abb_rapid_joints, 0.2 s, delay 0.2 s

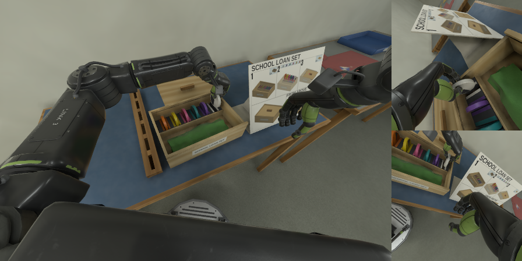R joints 98 68 -69 134 92 -94 53, 344 -232 226, -21 -5 -98, 95 20 -22, 34, tips 15 23 124, 21 71 125, 4 71 125, -13 72 122, -28 74 109. L joints 89 17 -88 80 71 -55 6, 587 -36 126, 21 12 -97, -54 84 -1, 7, tips 15 -38 123, 24 -60 125, 6 -60 124, -10 -43 56, -22 -42 51. Torso joints 359. Base. Camera 96 6 519, 59 7 -81, 11 -99 0
T_ROB_R: MoveAbsJ [97.9,68.5,-68.9,133.6,91.7,-94.3,52.9], vmax, fine, tool0;
T_ROB_R: g_MoveTo 33.5;
T_ROB_R: Set_thumb [15.2,22.7,124.3];
T_ROB_R: Set_index [20.8,70.9,125.1];
T_ROB_R: Set_middle [4.4,71.5,124.9];
T_ROB_R: Set_ring [-12.6,71.8,121.7];
T_ROB_R: Set_little [-28.0,74.3,109.2];
T_ROB_L: MoveAbsJ [89.1,16.5,-88.3,79.6,71.0,-54.8,6.5], vmax, fine, tool0;
T_ROB_L: g_MoveTo 6.9;
T_ROB_L: Set_thumb [15.5,-37.7,123.3];
T_ROB_L: Set_index [23.6,-59.6,124.9];
T_ROB_L: Set_middle [6.3,-59.7,124.4];
T_ROB_L: Set_ring [-10.0,-43.2,55.9];
T_ROB_L: Set_little [-21.8,-41.5,51.4];
Set_torso [359.5];
Set_base [0.0,0.0,0.0];

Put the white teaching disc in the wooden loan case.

T_ROB_R: g_MoveTo 33.7;
T_ROB_R: Set_thumb [15.3,22.3,124.3];
T_ROB_R: Set_index [20.9,70.4,125.2];
T_ROB_R: Set_middle [4.3,71.3,124.8];
T_ROB_R: Set_ring [-12.6,72.2,121.8];
T_ROB_R: Set_little [-27.9,74.2,109.2];
T_ROB_L: MoveAbsJ [87.0,17.8,-89.1,80.5,67.9,-52.0,6.8], vmax, fine, tool0;
T_ROB_L: g_MoveTo 0.0;
T_ROB_L: Set_thumb [17.4,-53.1,117.3];
T_ROB_L: Set_index [22.3,-51.8,121.9];
T_ROB_L: Set_middle [6.1,-52.2,121.5];
T_ROB_L: Set_ring [-10.1,-43.5,55.6];
T_ROB_L: Set_little [-21.2,-40.6,52.3];
Set_base [0.0,-0.3,0.0];
